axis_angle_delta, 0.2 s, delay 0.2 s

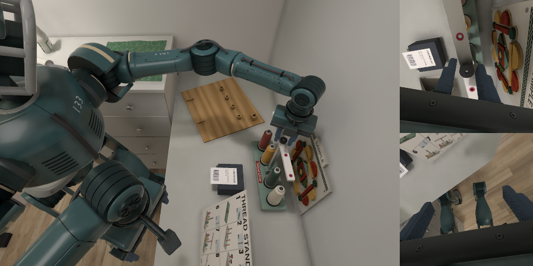R 399 -99 374, 0 0 -100, 0 -100 0, 110. L 619 307 263, -1 0 -100, 100 -2 -1, 31. Base. Camera 553 -143 858, -26 51 -82, 91 41 -4

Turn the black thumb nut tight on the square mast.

right position: 0.0 0.0 0.0
left position: 0.0 -0.1 0.1; rotation: 0.00 0.00 1.00 50.3
base: 0.0 0.0 0.0
